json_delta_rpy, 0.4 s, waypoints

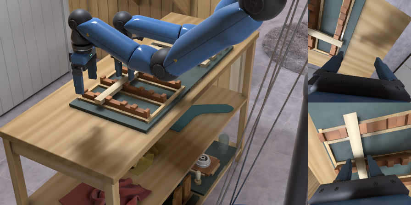R 597 -194 71, 0 0 -100, -97 24 0, 46. L 634 70 177, 0 0 -100, 0 100 0, 94. Base. Camera -2 1337 999, 25 -80 -54, -96 -30 -1

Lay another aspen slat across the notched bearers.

{"right": {"position": {"x": -32.7, "y": -58.4, "z": 24.9}, "rotation": {"roll": -0.1, "pitch": 0.1, "yaw": -18.1}, "grip": 0.66}, "left": {"position": {"x": -0.2, "y": 0.0, "z": 0.1}}, "base": {"forward": 0.1, "left": 0.0, "turn_left": 0.0}}
